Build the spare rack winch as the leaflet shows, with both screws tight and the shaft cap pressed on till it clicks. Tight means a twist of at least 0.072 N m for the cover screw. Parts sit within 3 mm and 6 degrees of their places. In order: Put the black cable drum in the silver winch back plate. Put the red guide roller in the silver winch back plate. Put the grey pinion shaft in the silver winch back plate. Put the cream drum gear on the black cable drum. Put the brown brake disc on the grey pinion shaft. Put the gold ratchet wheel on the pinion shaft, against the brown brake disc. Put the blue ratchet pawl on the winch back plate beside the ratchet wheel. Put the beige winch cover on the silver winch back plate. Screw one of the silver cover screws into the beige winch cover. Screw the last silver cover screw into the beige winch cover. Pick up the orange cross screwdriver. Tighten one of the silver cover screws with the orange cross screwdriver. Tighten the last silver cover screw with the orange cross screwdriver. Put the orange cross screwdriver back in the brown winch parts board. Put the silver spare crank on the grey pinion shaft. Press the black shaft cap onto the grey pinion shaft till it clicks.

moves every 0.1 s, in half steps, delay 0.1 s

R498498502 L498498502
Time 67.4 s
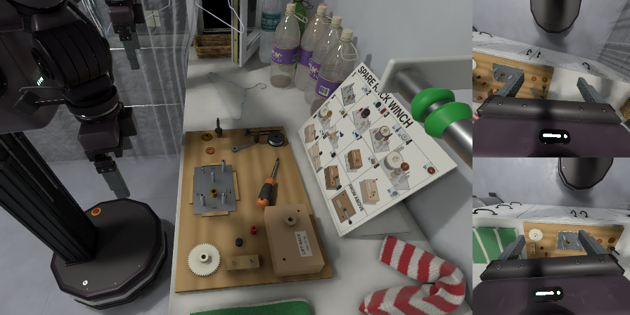C547 R449594330500600500477500597110e386521290 L434582418500600500477500597110e379500475

B502497499
B508490496
B516480491
B523470487
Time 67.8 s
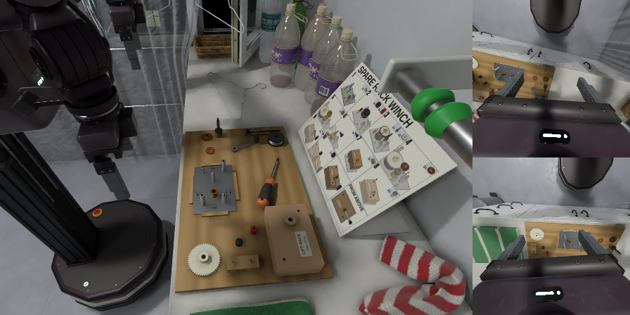C547 R450593328500600500478500598110e387521289 L436581416500600500478500598110e381500473

B529461485
B533455482
L497500495 B535452480
B536451480
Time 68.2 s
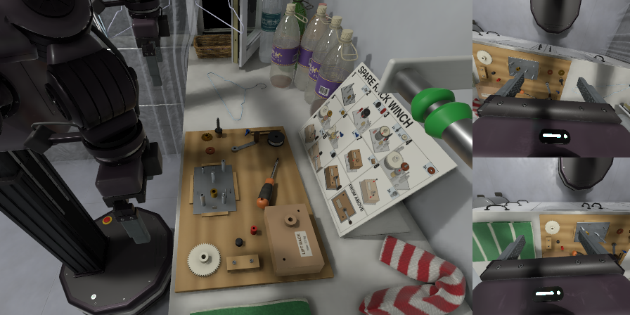C547 R465594307499600500483500599110e398521274 L455582396500600500483500599110e400500458

B536452480
B534455481
B530459483
B525467486
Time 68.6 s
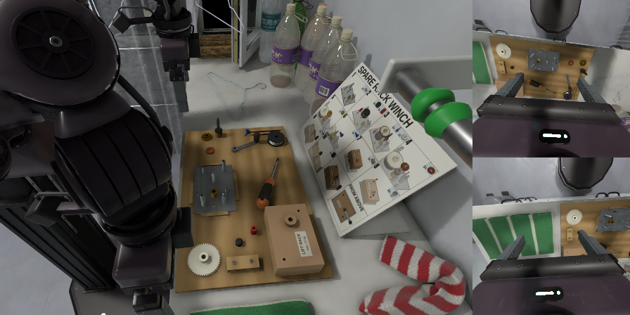C547 R479594282500600501489499599110e410521253 L474582372500600500489500599110e423500437

B519475490
B511485494
hold
hold
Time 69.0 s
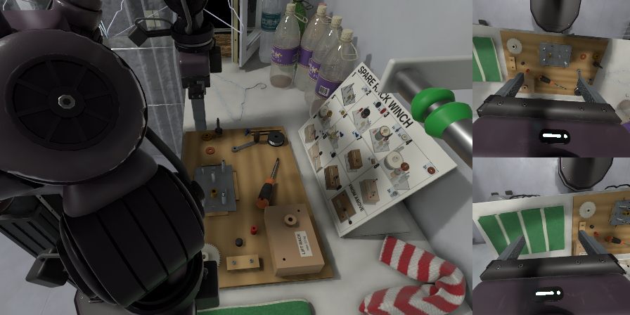C547 R485594270499600501492499600110e416521241 L483582360500600500492500600110e435500426

hold
hold
hold
hold
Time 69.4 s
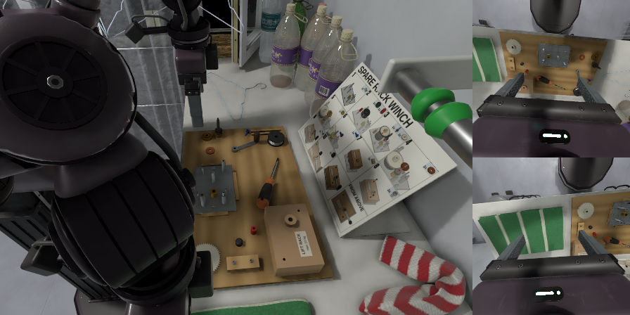C547 R484593272500600500491500600110e416521242 L481582362500600500492500600110e435500425

hold
hold
R495496505 L495498505
hold
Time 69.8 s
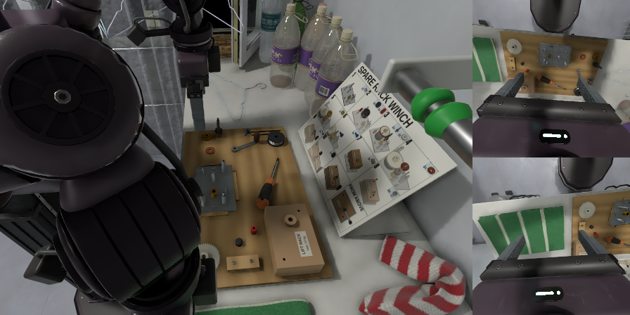C547 R484594271500600501492499600110e416521241 L482582361500600500492500600110e436500425

R498500500
R498502498504500499500
R497502495506500499500
R495502495507502497500
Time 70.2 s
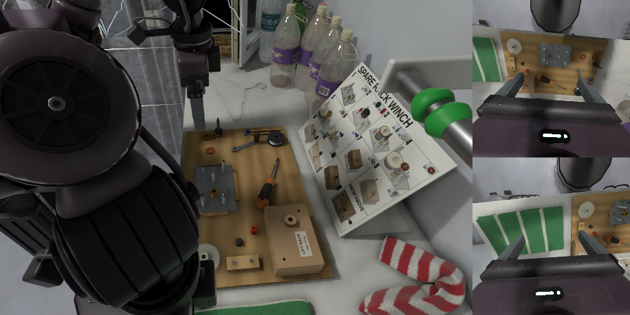C547 R484594271500600503492497600110e415522241 L482582361500600500492500600110e436500425

R495502497509502496500e488516489
R497504497511500496500
R497508497513500497500
R497510497513498497500
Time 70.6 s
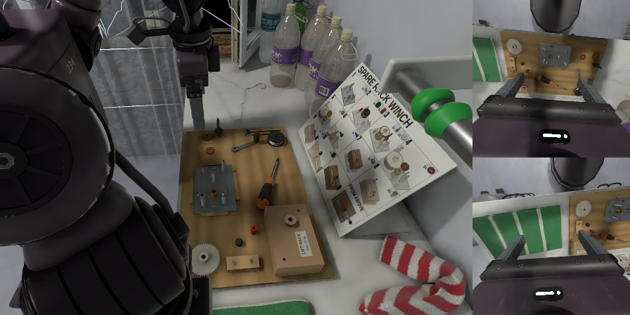C547 R484596269502599510492490599110e412526238 L482582361500600500492500600110e436500425

R498512500515498495500e487532483
R501514506518496494500
R502516511520494494500
R502518517522492495500e496550479
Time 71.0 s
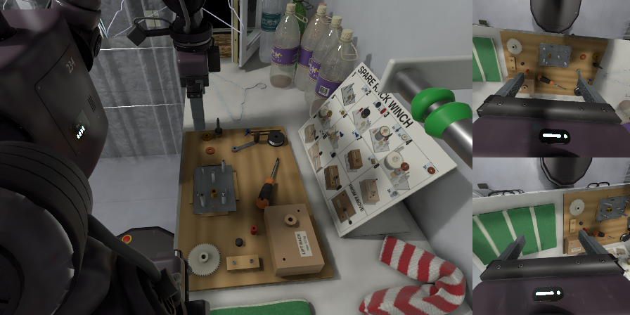C547 R484599270506597523489477597110e409534233 L482582361500600500492500600110e436500425

R505520524522490493500e500558480
R508522530522488493500e508562481
R510520539522484493500e516562483
R512518548522480493500e523556487
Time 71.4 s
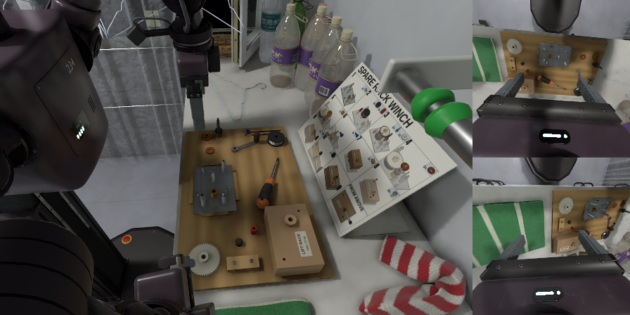C547 R486604275507591541479461590110e409547229 L482582361500600500492500600110e436500425

R514518556523478491500e532558493
R515516563521476490500e538558494
R516510569519472490500e550552497
R514508577517468489500
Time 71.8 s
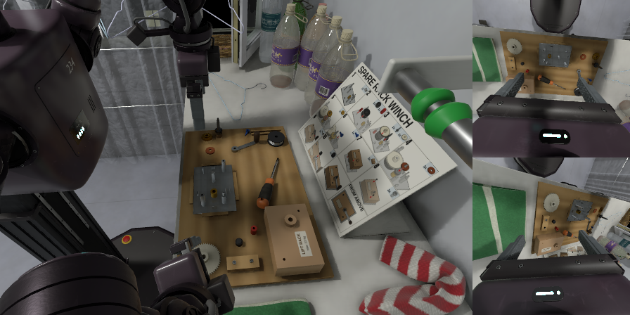C547 R490608288504583556461450577110e415559227 L482582361500600500492500600110e436500425

R513504581513466488500e558538507
R511502580511466488500e563526512
R509496580507464485500e566514516
R503498579505462485500e565506520
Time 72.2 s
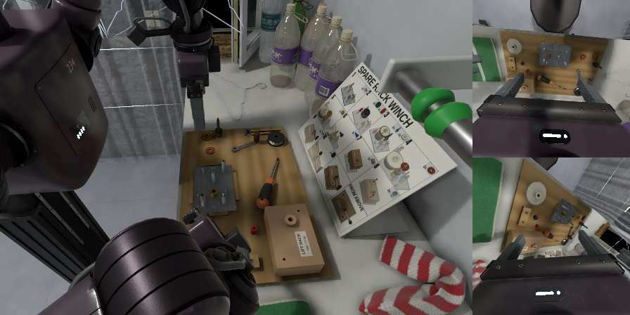C547 R493609305495577564438447558110e428567228 L482582361500600500492500600110e436500425

R502496576501462486500e570492526
R499496569497464485500e568486527
R499496561493464484500e565476531
R497498553491466486500e560468536
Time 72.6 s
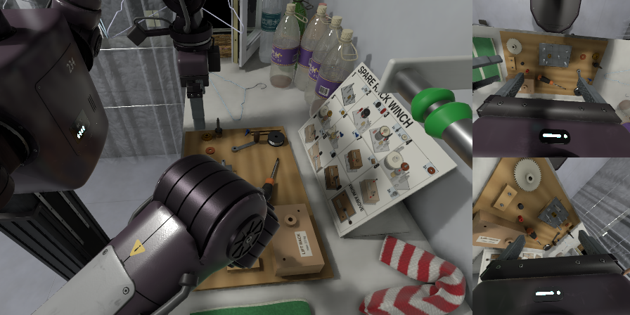C547 R494608321485578561418456537110e443566234 L482582361500600500492500600110e436500425

R496498544487466485500e554454534
R497500534485468482500e543446536
R501500525483472484500e539446537
R503500515481474484500e533444538
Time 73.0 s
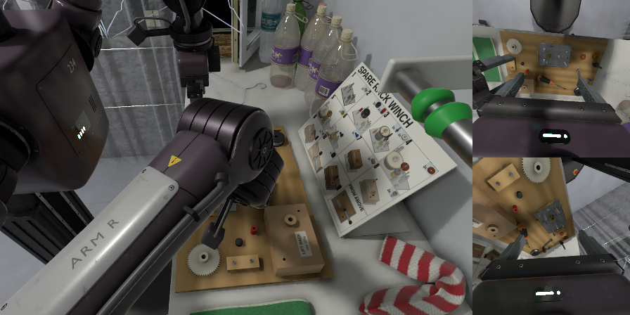C547 R494609330481586548406469518110e454557241 L482582361500600500492500600110e436500425

R507500506479476483500e524440538
R509498498479478485500e518440539
R512496490478482487500e512442537
R514494485478484487500e506442536
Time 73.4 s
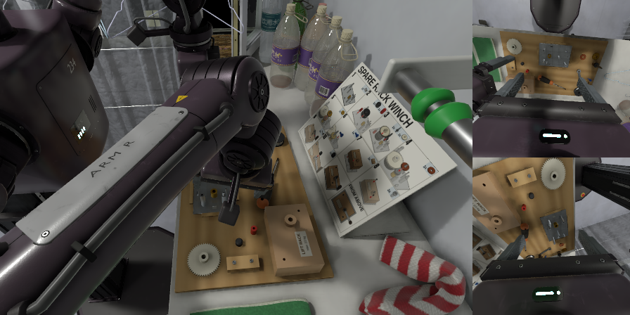C547 R496609330484594531402482504110e460544249 L482582361500600500492500600110e436500425

R514492483481486486500e501446533
R515490479480488487500e497450530
R515490477482492488500e496454530
R515488479484494488500e492460527
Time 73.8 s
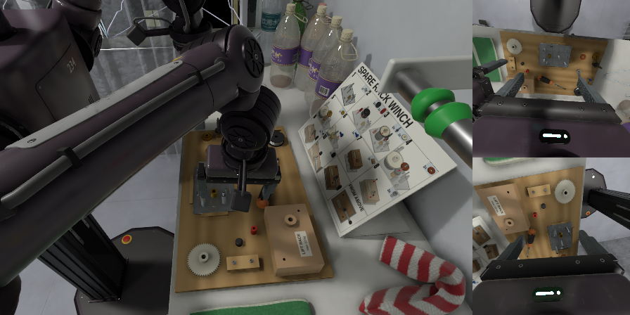C547 R500607325491599515400492496110e459532256 L482582361500600500492500600110e436500425

R513486478484494490500e494464525
R511486480485496493500e495470523
R508490483489496494500e494476519
R507492487493498496500e495482513
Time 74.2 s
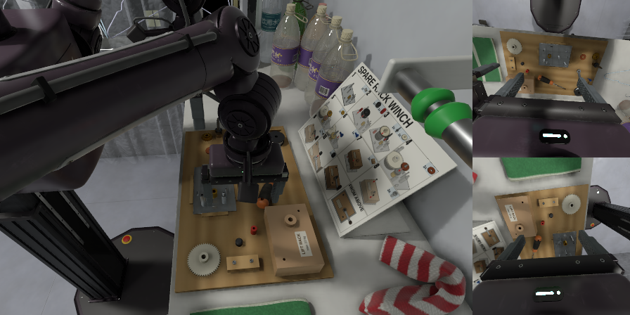C547 R504605320498600504400498493110e457523261 L482582361500600500492500600110e436500425

R504492491495500497500e497488512
R501494496497500497500
hold
hold
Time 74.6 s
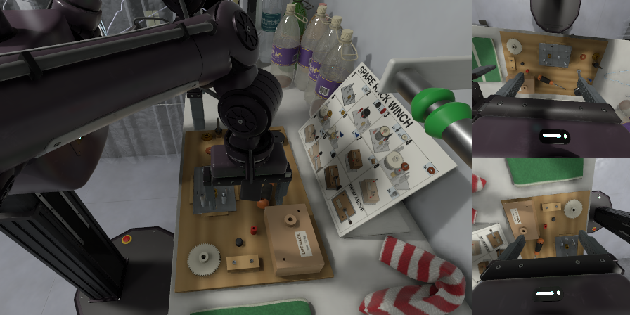C547 R505604318500600500400500492110e456521262 L482582361500600500492500600110e436500425

hold
hold
hold
R495498503
R493498503
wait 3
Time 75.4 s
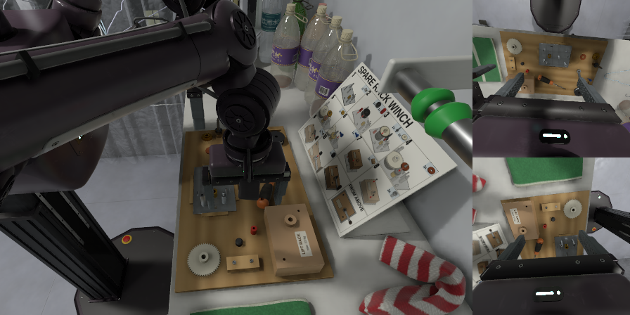C547 R504604318500600500400500492110e456521262 L482582361500600500492500600110e436500425

L497500503500496500500
L498502508500486500500
L500504516500466500500
L503506523500446500500
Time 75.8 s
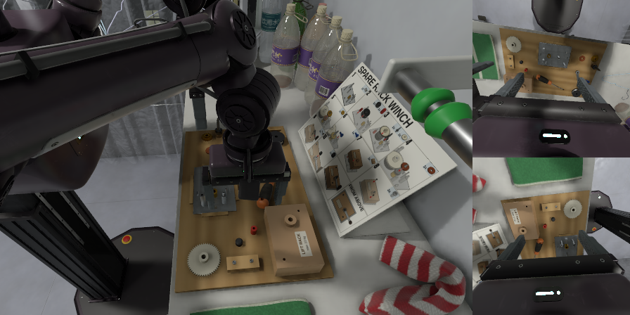C547 R504604318500600500400500492110e456521262 L482582362500600500483500599110e436501425

L506510530500428500500
L508514537500414500500
L508514539500408498500
L506514538500406498500
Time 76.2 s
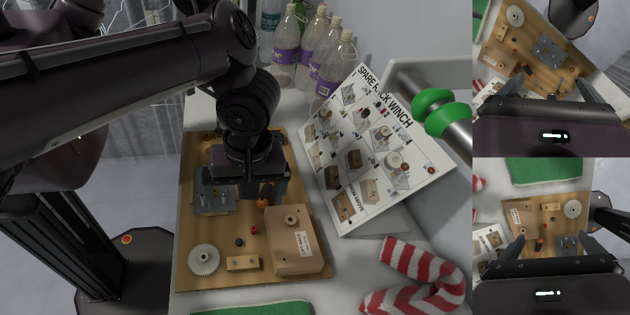C547 R504604318500600500400500492110e456521262 L484585368500600500431500572110e440504431

L506514538500406500500e512518529
L508514539500406500500e499506522
L506514536500406500500e502508521
L506514536500404500500e502510521
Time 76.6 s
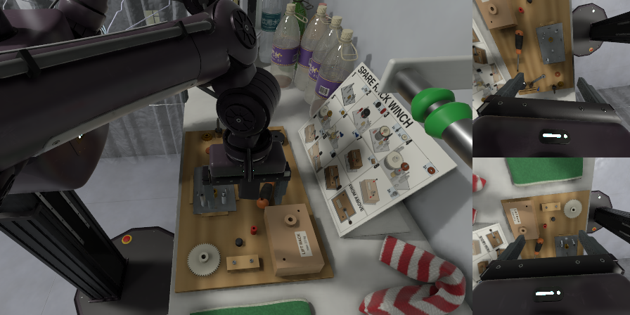C547 R504603318500600500400500492110e456520262 L486588377500600500400500508110e442508438

L508514539500404500500e498508520
L508512537500406498500e502512521
L508514537500406498500e498508518
L506514536500406500500e498508518
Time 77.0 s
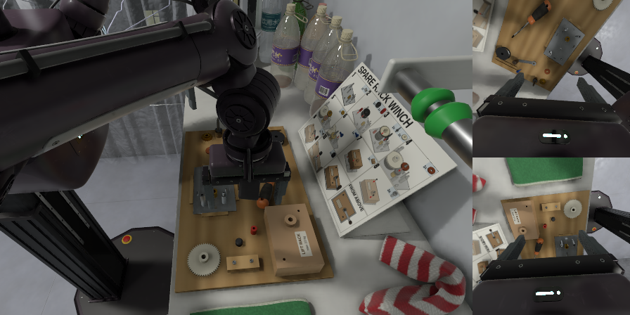C547 R504604318500600500400500492110e456521262 L489592385500600500421500439110e441510443

L506512536500406500500e505516522
L508514539500406500500e502512519
L508514539500406500500e497508514
L506514536500406500500e500514516
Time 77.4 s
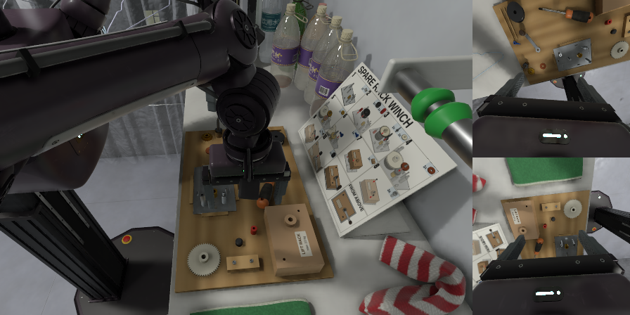C547 R504604318500600500400500492110e456520262 L491595393500600500482500402110e440512448

L506514536500406500500e506520520
L508514537502406500500e501512515
L508514537502406498500e497506512
L508512537500406498500e500512516
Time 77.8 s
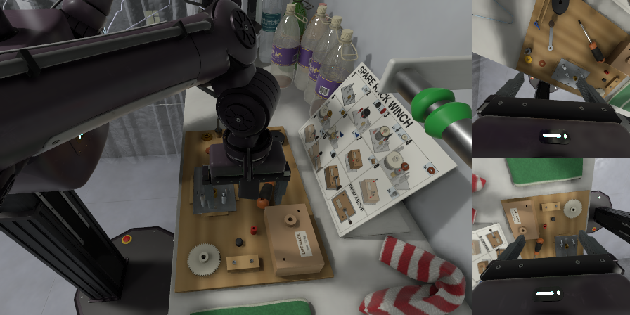C547 R504604318500600500400500492110e455521262 L493599401500600500552500415110e440515453

L506514536500406500500e504520519
L506514536500406500500e506524520
L507512532500414500500e503514513
L506510528500426500500e497500503
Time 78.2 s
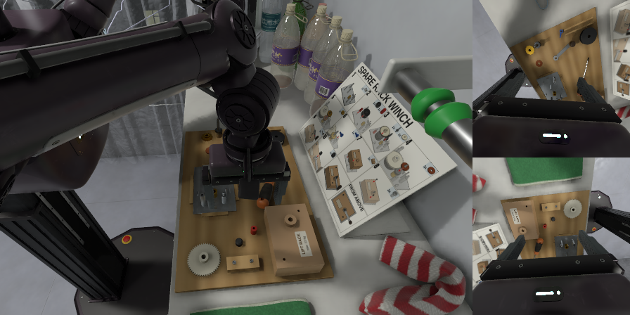C547 R504604318500600500400500492110e455521262 L495602409500600500596500470110e439519458

L504508521500446500500e498500502
L499504512500466500500
L499500506500482500500
hold
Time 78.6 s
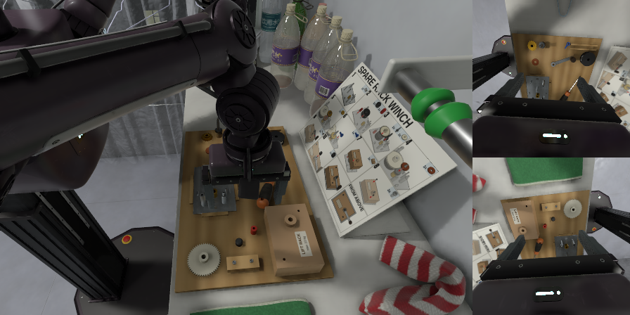C547 R504604318500600500400500492110e455521262 L496603413500600500600500507110e438520459

hold
L498500500
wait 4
L496498499
L494498499
hold
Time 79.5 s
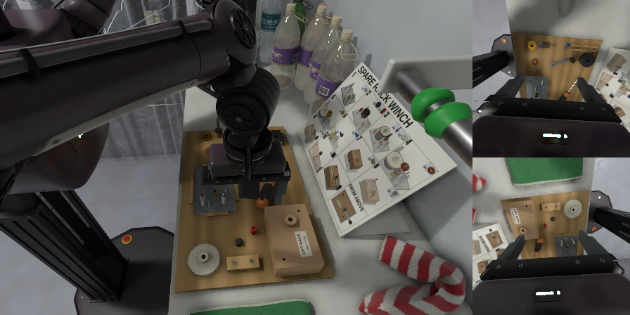C547 R504604318500600500400500492110e456521262 L496603413500600500600500508110e438520459

hold
hold
L504498501500498498464
L514502501500494498500
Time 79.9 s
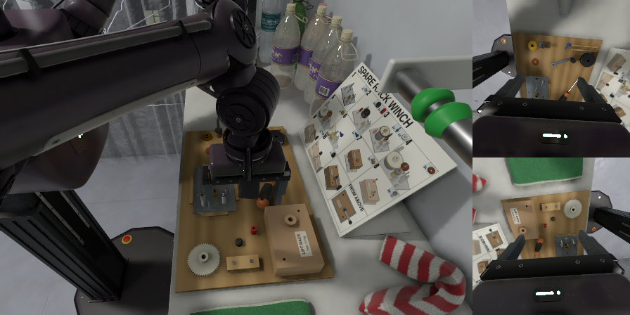C547 R504604318500600500400500492110e456521262 L496603413500600500600500508110e438520460

L540518503500488500500
L568536507502482500500
R500500500 L594558508500476500500
L608572509500472498500e577540445
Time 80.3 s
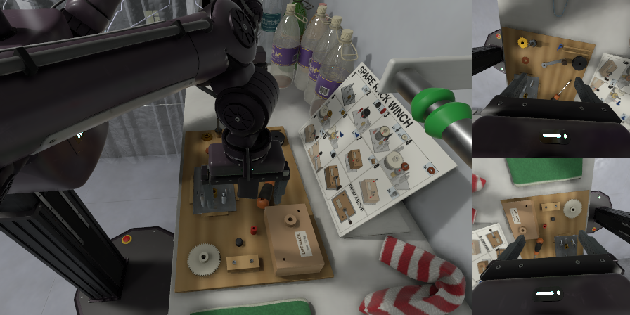C547 R504603318500600500400500492110e456521262 L508609414500600500598500519090e445522456

L607578509500472498500
L592578508500474498500e573570448
L568578507500480498500e557574463
L544574505501488496500
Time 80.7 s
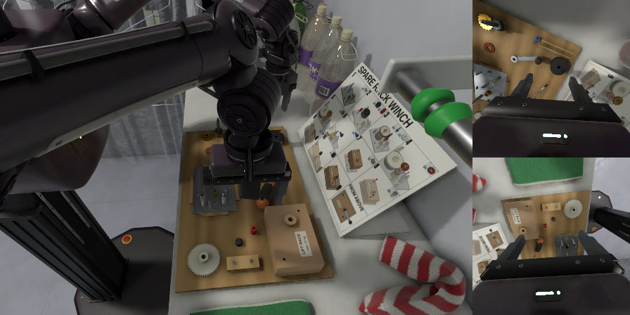C547 R505604318500600500400500492110e456521262 L531627416499600500592501539074e461533444

L520562502
L506550501500498498500e517546496
L500532500
L498518502
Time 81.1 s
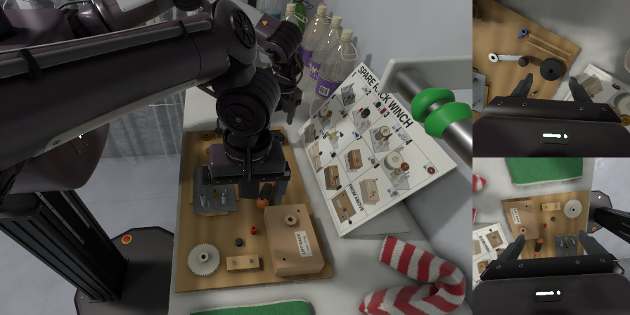C547 R504604318500600500400500492110e455520262 L535640417500600501591500542074e468545441

hold
L496500499
hold
hold
hold
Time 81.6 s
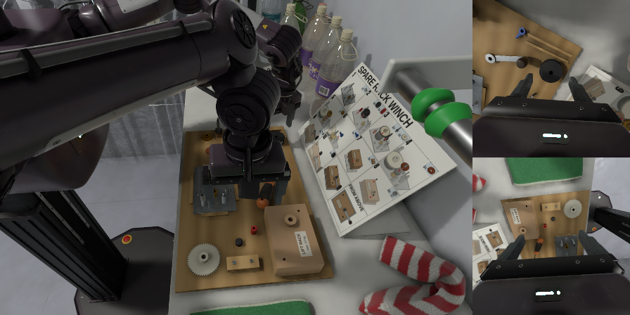C547 R504604318500600500400500492110e455520262 L535642417500600501591499542074e468546441

L498500502
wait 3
L496506501498500500500
L496516501
L496532501
L498544502
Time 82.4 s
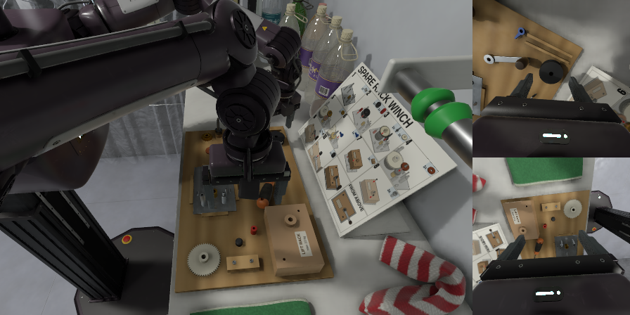C547 R504604318500600500400500492110e455520262 L535644417500600500591500542074e468548442

L498546502e511544494
L498538500
L496524499
L496510499500500500460
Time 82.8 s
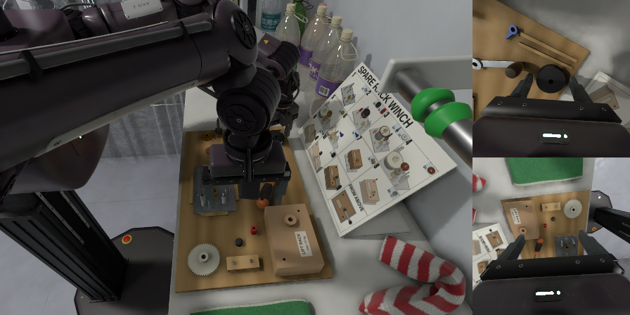C547 R504604318500600500400500492110e455521262 L535653417500600500591500542074e470555442

L496502499498500500460
L498498502498500500460
L498498502500500500500
hold
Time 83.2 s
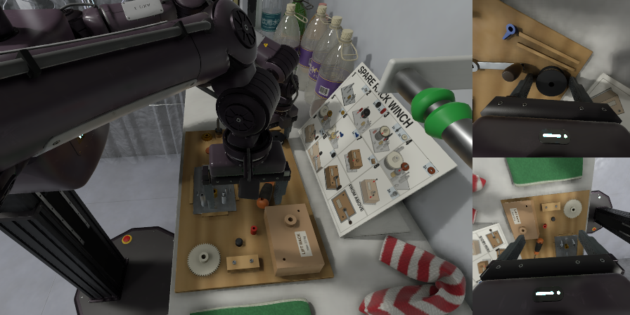C547 R504604318500600500400500492110e455521262 L535655417500600499591500542073e470556442

L498498500500500500460
L498496500500500500490
L498490502500500500490
L498480502500500498490
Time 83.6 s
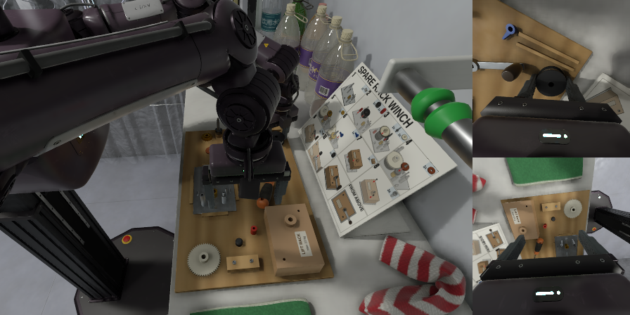C547 R504604318500600500400500492110e455521262 L535655417500600499591501542056e470556442

L496458499
L494440499
L487440493
L475452482500502502500
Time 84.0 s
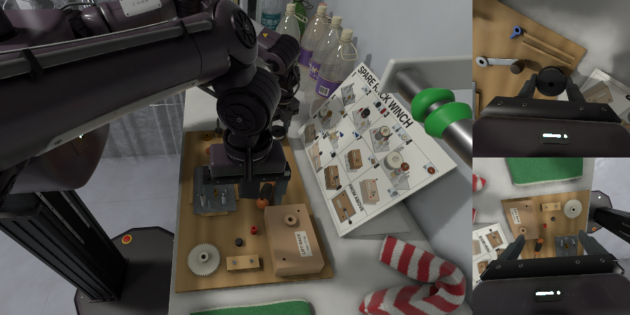C547 R504604318500600500400500492110e455521262 L535646417501600499591499542056e468551443

L457470464500504502500
L436488445500506500500
L419496431500508500500e492488510
L410496425500508500500
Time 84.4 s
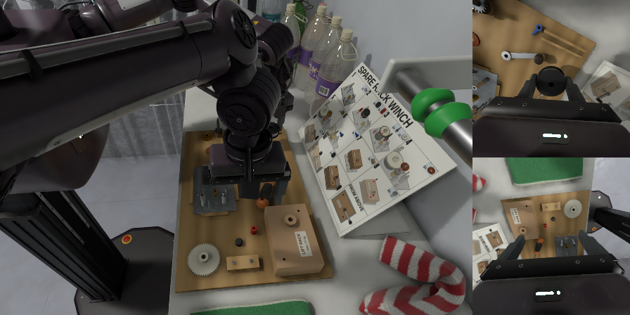C547 R504604318500600500400500492110e455521262 L526640409501600499592500539056e465547447

L407498420500508500500
L407498420500508502500
L409500421500508502500
L410500423500508502500e512496472
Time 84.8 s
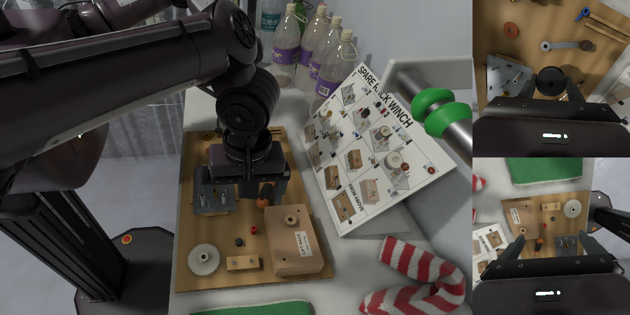C547 R504603318500600500400500492110e455520262 L506639391501600500594499534056e464545448

L415498428500508502500
L426496437500506500500
L444498455500504500500e511490470
L465500472e504478474
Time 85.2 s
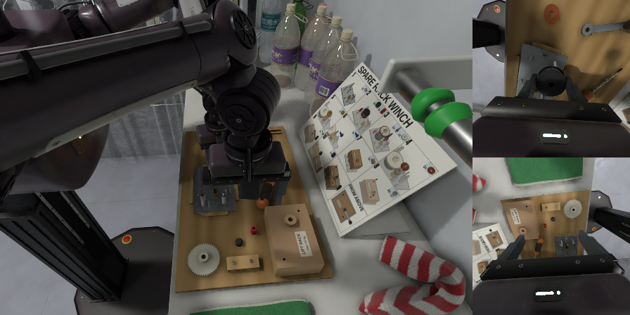C547 R504604318500600500400500492110e455521262 L488639375500600500596500528056e467545441

L482500488498502502500e499482485
L493498496e499494496
Le500500498
hold
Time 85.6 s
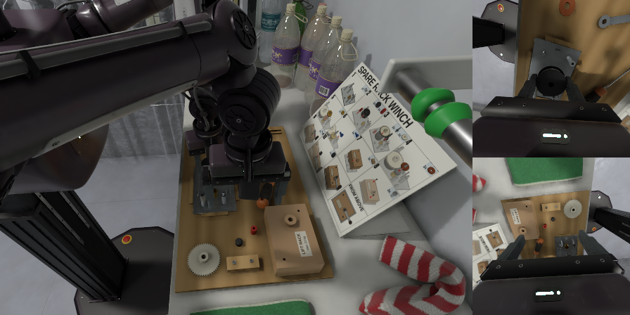C547 R504604318500600500400500492110e456520262 L484640371500600499596500527056e468541438

hold
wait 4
L497500503
hold
L498498502
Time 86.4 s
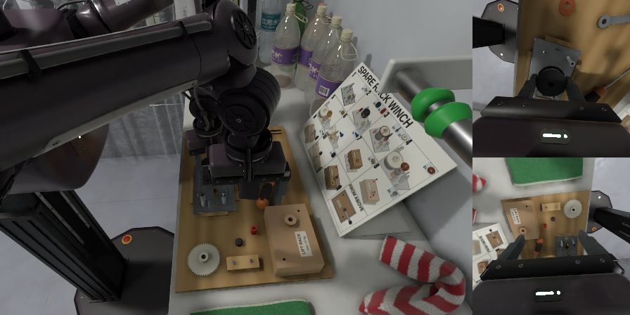C547 R504604318500600500400500492110e456520262 L484640371500600499596501527056e468541438

hold
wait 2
L500502502
L500506502500500498500
L500508502
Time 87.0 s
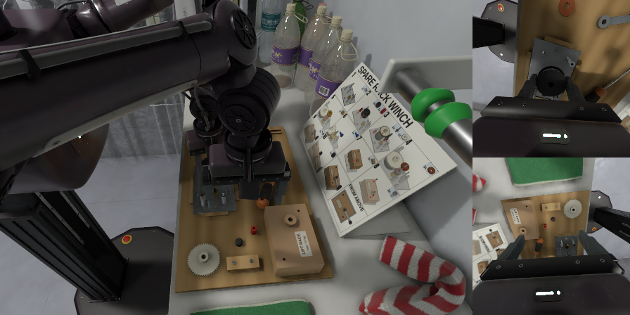C547 R504604318500600500400500492110e456520262 L484640371500600499596500527056e468541438

L499508504
L497510503
L498510502
L498510500
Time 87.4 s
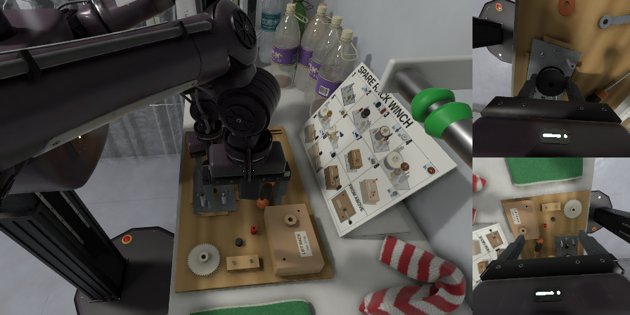C547 R504604318500600500400500492110e456520262 L484642372500600499596500527056e468543438

L498508500
L498508502
L498510502
L498510502
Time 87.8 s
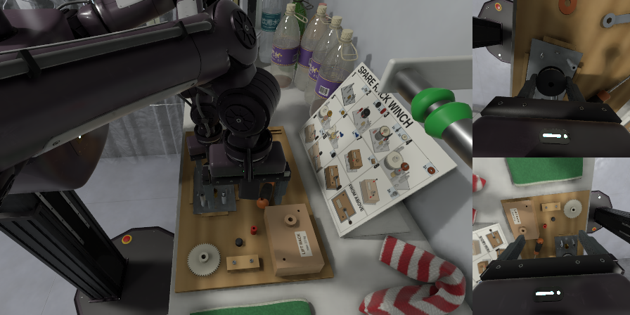C547 R504604318500600500400500492110e456520262 L484645372500600499596500527056e469544438

L498510502
L498510502
L498508502
L500508500
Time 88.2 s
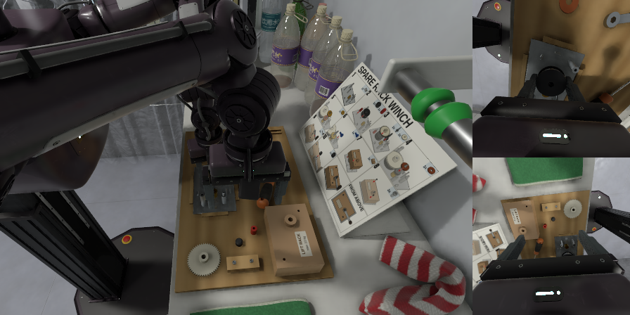C547 R504604318500600500400500492110e456520262 L484647372500600499596500527056e469546437

L500508500
L498510502
L498510502
L498510502
